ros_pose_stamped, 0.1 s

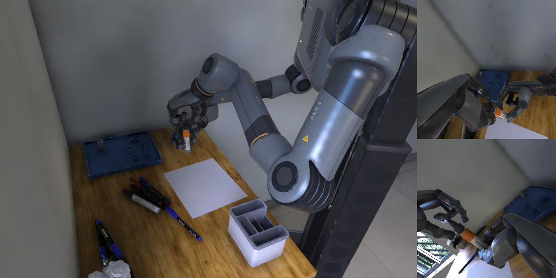R 436 6 91, -27 96 -10, 96 27 -5, 12, tips 17 31 123, 25 60 126, 6 60 124, -14 43 56. L 437 25 173, -3 -10 -99, -99 15 2, 13, tips 17 -26 124, 25 -67 125, 6 -44 75, -13 -40 67. Base. Camera 306 766 625, 6 -83 -56, -99 -11 5
right_pose: {position: {x: 0.4362, y: 0.0058, z: 0.0912}, orientation: {x: -0.462, y: -0.579, z: -0.392, w: 0.545}}
right_gripper: {position: 0.0123}
right_thumb: {thumb_x: 0.0172, thumb_y: 0.0308, thumb_z: 0.1232}
right_index: {index_x: 0.0246, index_y: 0.0597, index_z: 0.1255}
right_middle: {middle_x: 0.0056, middle_y: 0.0597, middle_z: 0.1244}
right_ring: {ring_x: -0.0136, ring_y: 0.0430, ring_z: 0.0563}
left_pose: {position: {x: 0.4373, y: 0.0248, z: 0.1729}, orientation: {x: 0.651, y: -0.758, z: 0.027, w: 0.046}}
left_gripper: {position: 0.0134}
left_thumb: {thumb_x: 0.0166, thumb_y: -0.0256, thumb_z: 0.1235}
left_index: {index_x: 0.0254, index_y: -0.0674, index_z: 0.1251}
left_middle: {middle_x: 0.0056, middle_y: -0.0436, middle_z: 0.0748}
left_ring: {ring_x: -0.0131, ring_y: -0.0398, ring_z: 0.0669}
base: {forward: 0.0000, left: 0.0000, turn_left: 0.000}

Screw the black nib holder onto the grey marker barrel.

right_pose: {position: {x: 0.4363, y: 0.0058, z: 0.0912}, orientation: {x: -0.462, y: -0.579, z: -0.392, w: 0.546}}
right_gripper: {position: 0.0000}
right_thumb: {thumb_x: 0.0186, thumb_y: 0.0467, thumb_z: 0.1181}
right_index: {index_x: 0.0246, index_y: 0.0499, index_z: 0.1225}
right_middle: {middle_x: 0.0056, middle_y: 0.0529, middle_z: 0.1215}
right_ring: {ring_x: -0.0135, ring_y: 0.0430, ring_z: 0.0562}
left_pose: {position: {x: 0.4359, y: 0.0246, z: 0.1725}, orientation: {x: 0.758, y: -0.650, z: 0.020, w: 0.041}}
left_gripper: {position: 0.0061}
left_thumb: {thumb_x: 0.0166, thumb_y: -0.0306, thumb_z: 0.1235}
left_index: {index_x: 0.0243, index_y: -0.0617, index_z: 0.1251}
left_middle: {middle_x: 0.0056, middle_y: -0.0437, middle_z: 0.0742}
left_ring: {ring_x: -0.0131, ring_y: -0.0398, ring_z: 0.0670}
base: {forward: 0.0001, left: 0.0000, turn_left: 0.000}
